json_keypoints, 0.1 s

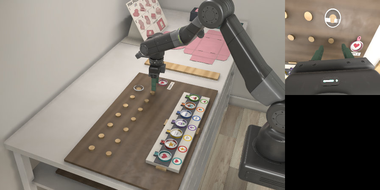R 631 -222 66, -1 0 -100, 15 -99 0, 61. Base. Camera 223 1006 886, 30 -77 -56, -93 -37 2
{"arm": {"points": [631.9, -222.0, 185.9, 625.0, -182.1, 65.9, 637.5, -262.4, 66.0]}, "base": [0.0, 0.0, 0.000]}

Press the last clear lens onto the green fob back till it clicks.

{"arm": {"points": [682.2, -221.0, 178.8, 675.9, -181.0, 58.8, 688.4, -261.3, 58.9]}, "base": [-0.1, -0.2, 0.000]}
